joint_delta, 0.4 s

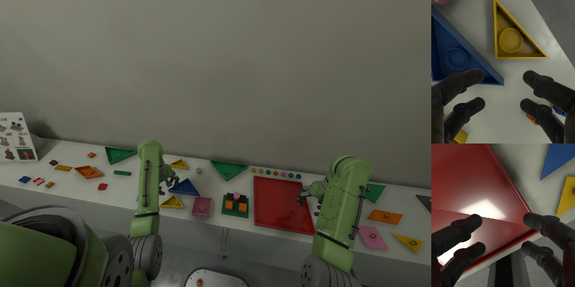R joints 20 -27 92 51 113 156 -145, 438 -327 114, 0 0 -100, -53 -85 0, 44, tips 18 -30 146, 18 30 146, -18 29 146, -18 -29 146. L joints 18 -35 90 59 62 -150 3, 421 308 89, 1 -1 -100, -76 64 -1, 42, tips 18 29 147, 18 -29 146, -18 -29 147, -18 29 146. Torso joints 731. Base. Camera 113 15 722, 71 13 -70, 18 -98 0

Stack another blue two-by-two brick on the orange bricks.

R500501498502501499501499t500500500i500500500m500499500r500500500 L655551486458481515695501t500501500i500500501m500500500r500500500 B500500500
